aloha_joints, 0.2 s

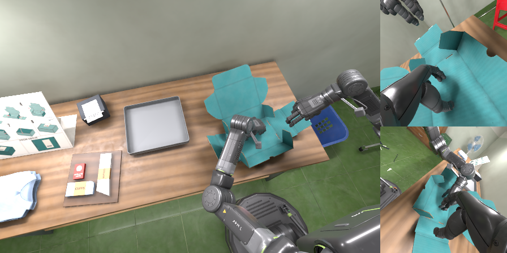R joints 58 38 -36 105 89 -93 -31, 440 -137 165, -1 0 -100, 8 100 0, 63, tips 15 8 124, 24 86 126, 7 85 125, -10 40 66, -22 39 60. L joints 52 18 -48 83 70 -77 -40, 495 7 17, 0 0 -100, -10 99 0, 62, tips 16 -7 124, 23 -85 125, 7 -85 125, -10 -40 66, -21 -39 59. Torso joints 254. Base. Camera 245 412 910, 41 -14 -90, -36 -93 -3
[0.916, 0.309, -0.841, 1.451, 1.215, -1.337, -0.692, 0.65, 0.016, -0.007, 0.124, 0.023, -0.085, 0.125, 0.007, -0.085, 0.125, -0.010, -0.040, 0.066, -0.021, -0.039, 0.059, 1.015, 0.662, -0.628, 1.834, 1.547, -1.619, -0.548, 0.65, 0.015, 0.008, 0.124, 0.024, 0.086, 0.126, 0.007, 0.085, 0.125, -0.010, 0.040, 0.066, -0.022, 0.039, 0.060, 0.254, 0.000, 0.000, 0.000]

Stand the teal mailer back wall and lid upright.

[0.896, 0.307, -0.848, 1.423, 1.195, -1.307, -0.709, 0.64, 0.015, -0.008, 0.124, 0.023, -0.084, 0.125, 0.006, -0.085, 0.125, -0.010, -0.040, 0.066, -0.021, -0.039, 0.059, 1.017, 0.659, -0.630, 1.826, 1.546, -1.620, -0.552, 0.65, 0.015, 0.008, 0.124, 0.023, 0.086, 0.126, 0.007, 0.086, 0.125, -0.010, 0.040, 0.066, -0.021, 0.039, 0.059, 0.253, 0.000, 0.000, 0.000]
